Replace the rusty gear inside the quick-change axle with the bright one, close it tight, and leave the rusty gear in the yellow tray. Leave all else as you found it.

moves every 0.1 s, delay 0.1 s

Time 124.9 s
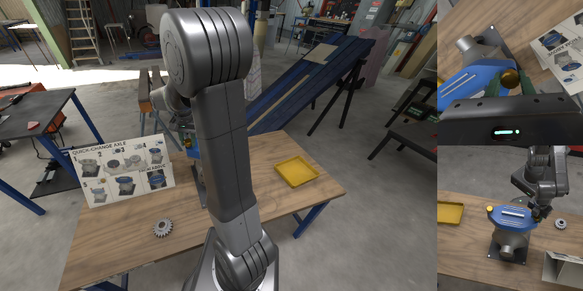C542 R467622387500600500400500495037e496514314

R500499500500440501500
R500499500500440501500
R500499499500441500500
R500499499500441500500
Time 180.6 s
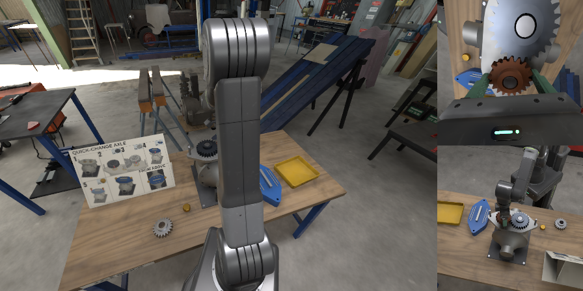C542 R508634401500600500441500581086e507518328

hold
hold
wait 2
R500492499
R500485499
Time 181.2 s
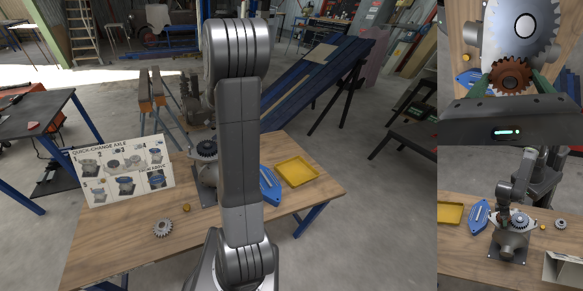C542 R508633400500600499441500581086e507518327

R501479499
R501475499
R500473499
R502471499
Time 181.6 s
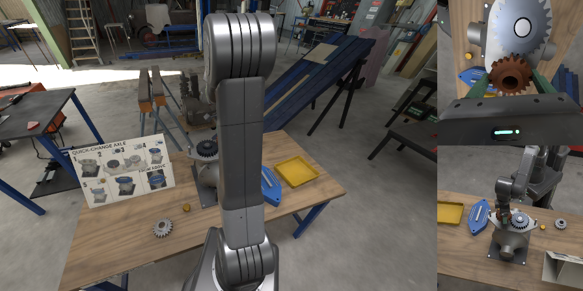C542 R508624400500600500441500581086e508516322

R509464500
R519460501
R533467502
R545479503
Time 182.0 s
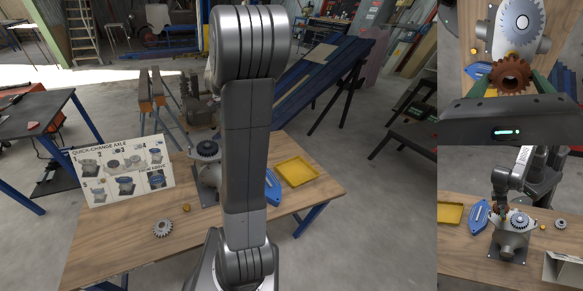C542 R516610401500600500441500581086e511513317

R551488504
R553495503
R553501503
R552507503
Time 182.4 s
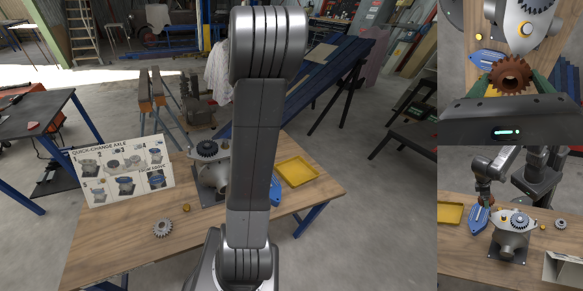C542 R539609403499600500441500581086e518515320

R549514503
R546520503
R542527503
R539532503
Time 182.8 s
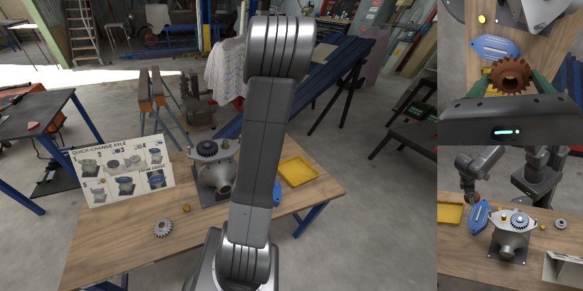C542 R559618405500600500441500581086e525519329

R537535502
R536536502
R535537502
R535537502
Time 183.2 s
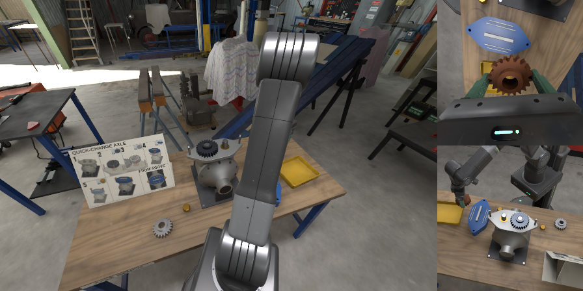C542 R575635406500600500441500581086e535526340

R535536502
R535536502
R534537502
R534537503
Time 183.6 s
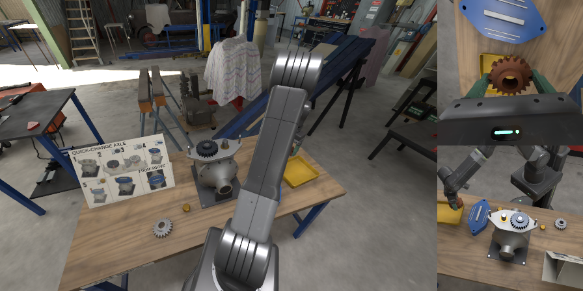C542 R590652408500600500441500581086e546536350

R535536503
R535536502
R533537502
R530537502
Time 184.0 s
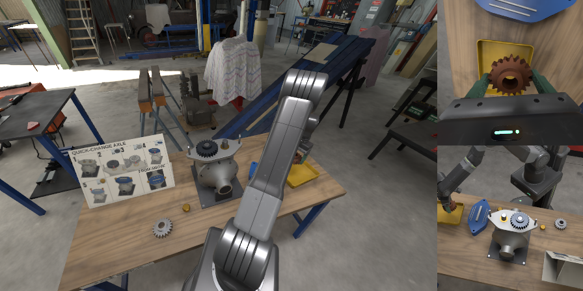C542 R605669409500600500441500581086e557550357

R522533502
R512526501
R504513500
R500502500
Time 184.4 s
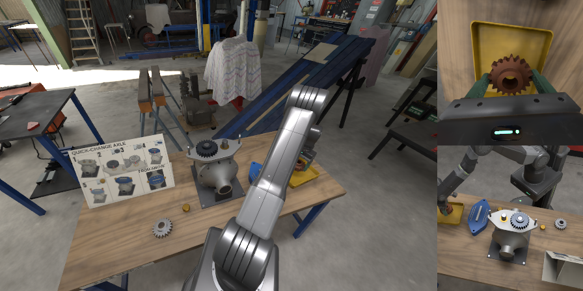C542 R612682409500600500441500581086e564560362

hold
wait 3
R498496500
R497496500
hold
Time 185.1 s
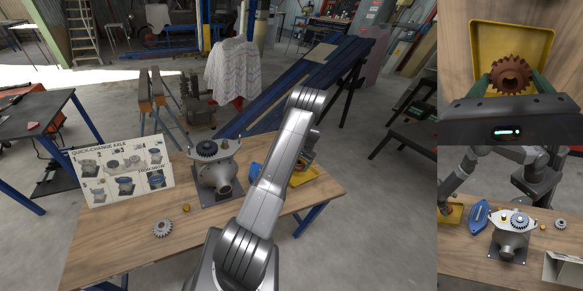C542 R612682410500600500441500581086e563560362

hold
hold
R505503497
R510511496
R507519496
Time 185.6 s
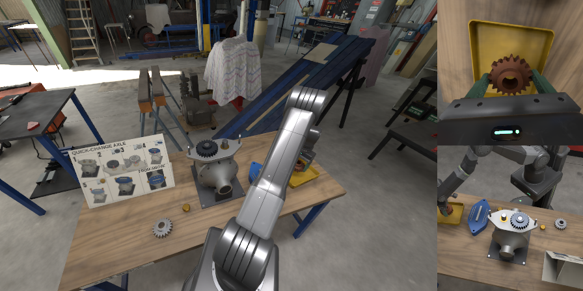C542 R614684409500600500441500581086e566562362

R502521498
R499517499
R499513499500500500513
R499506499
